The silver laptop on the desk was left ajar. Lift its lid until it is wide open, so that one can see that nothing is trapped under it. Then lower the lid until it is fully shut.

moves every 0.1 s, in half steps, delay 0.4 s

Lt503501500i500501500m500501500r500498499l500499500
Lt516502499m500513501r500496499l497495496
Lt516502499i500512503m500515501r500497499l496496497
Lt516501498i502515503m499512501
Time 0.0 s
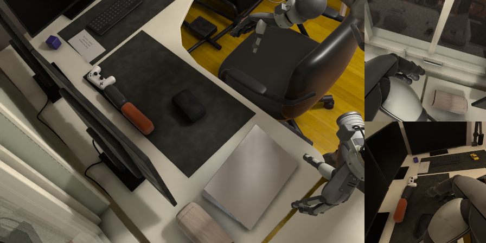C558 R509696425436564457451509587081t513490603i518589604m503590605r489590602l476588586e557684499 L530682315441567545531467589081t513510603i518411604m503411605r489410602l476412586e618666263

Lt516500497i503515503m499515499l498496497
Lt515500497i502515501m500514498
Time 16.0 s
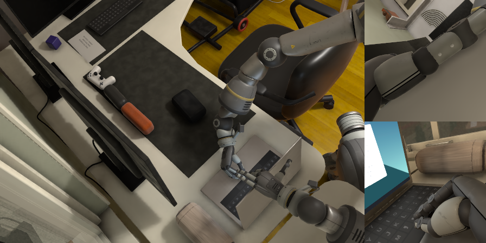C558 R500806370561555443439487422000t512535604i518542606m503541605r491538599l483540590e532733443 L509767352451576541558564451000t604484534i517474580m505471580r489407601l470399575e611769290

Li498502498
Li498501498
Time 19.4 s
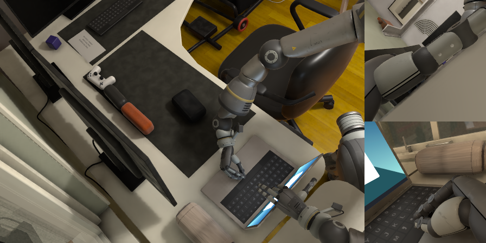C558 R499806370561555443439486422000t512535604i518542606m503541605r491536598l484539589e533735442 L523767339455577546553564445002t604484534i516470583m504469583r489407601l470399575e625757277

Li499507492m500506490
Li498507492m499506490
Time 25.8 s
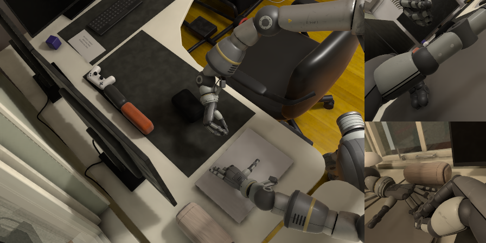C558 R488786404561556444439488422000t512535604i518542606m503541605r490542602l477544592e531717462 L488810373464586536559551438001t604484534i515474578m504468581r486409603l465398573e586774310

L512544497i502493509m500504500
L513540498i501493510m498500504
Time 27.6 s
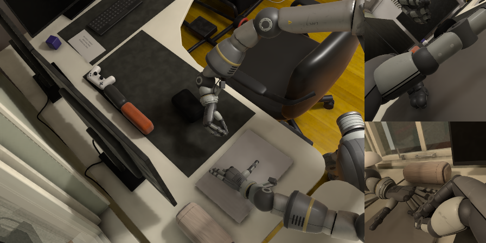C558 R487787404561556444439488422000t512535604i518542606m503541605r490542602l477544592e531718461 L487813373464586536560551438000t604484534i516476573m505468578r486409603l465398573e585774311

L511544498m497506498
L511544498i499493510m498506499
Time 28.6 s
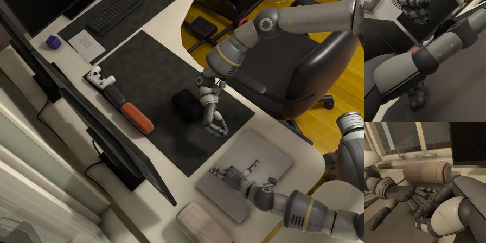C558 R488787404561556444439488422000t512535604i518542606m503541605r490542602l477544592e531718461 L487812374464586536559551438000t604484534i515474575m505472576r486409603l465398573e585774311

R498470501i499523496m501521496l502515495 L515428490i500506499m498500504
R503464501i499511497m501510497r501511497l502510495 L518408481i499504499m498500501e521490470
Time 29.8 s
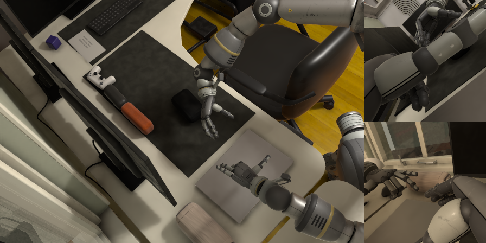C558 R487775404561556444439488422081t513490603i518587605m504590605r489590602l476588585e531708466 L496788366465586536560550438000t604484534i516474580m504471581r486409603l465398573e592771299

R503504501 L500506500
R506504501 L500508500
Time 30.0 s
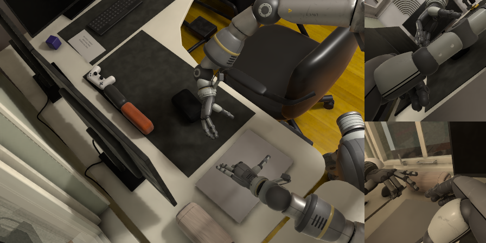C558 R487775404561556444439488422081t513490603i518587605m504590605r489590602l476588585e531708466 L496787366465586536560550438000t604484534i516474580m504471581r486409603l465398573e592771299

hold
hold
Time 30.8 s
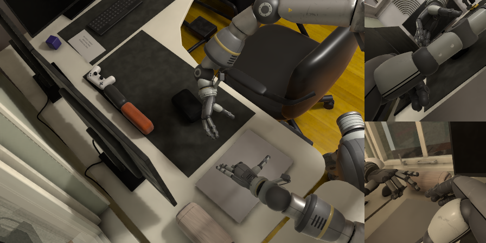C558 R488775404561556444439488422081t513490603i518587605m504590605r489590602l476588585e532708466 L496788366465586536560550438000t604484534i516474580m504471581r486409603l465398573e592771299

hold
hold
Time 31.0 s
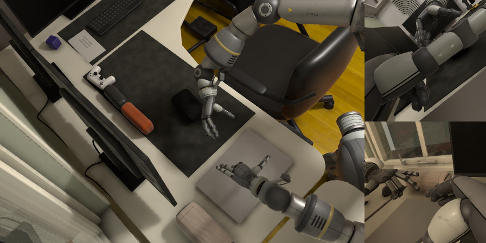C558 R488776404561556444439488422081t513490603i518587605m504590605r489590602l476588585e532708466 L496788366465586536560550438000t604484534i516474580m504471581r486409603l465398573e592771299

hold
hold
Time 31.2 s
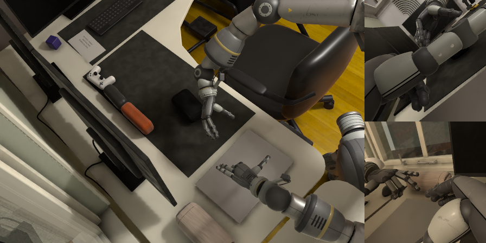C558 R488776404561556444439488422081t513490603i518588605m504590605r489590602l476588585e532708466 L496788366465586536560550438000t604484534i516474580m504471581r486409603l465398573e592771299

hold
hold
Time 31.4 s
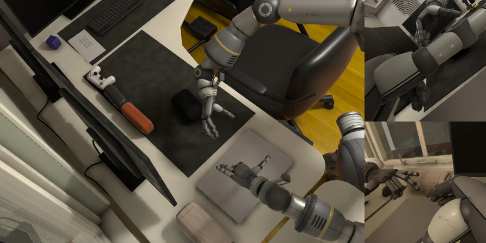C558 R488776404561556444439488422081t513490603i518588605m504590605r489590602l476588585e531708466 L496788366465586536560550438000t604484534i516474580m504471581r486409603l465398573e592771299

hold
hold
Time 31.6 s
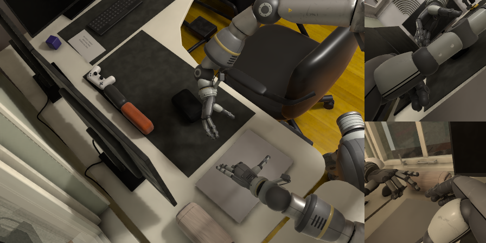C558 R488776404561556444439488422081t513490603i518588605m504590605r489590602l476588585e531708466 L496788366465586536560550438000t604484534i516474580m504471581r486409603l465398573e592771299

hold
hold
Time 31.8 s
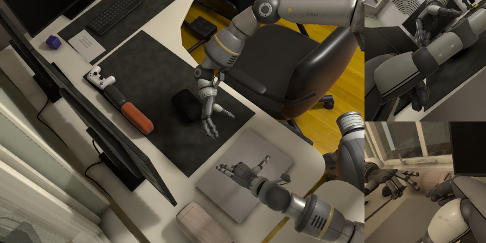C558 R488776404561556444439488422081t513490603i518588605m504590605r489590602l476588585e532708466 L496788366465586536560550438000t604484534i516474580m504471581r486409603l465398573e592771299

hold
hold
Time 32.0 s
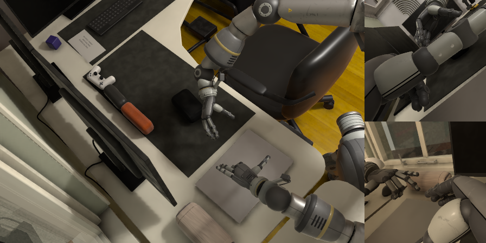C558 R488776404561556444439488422081t513490603i518588605m504590605r489590602l476588585e532708466 L496788366465586536560550438000t604484534i516474580m504471581r486409603l465398573e592771299

done
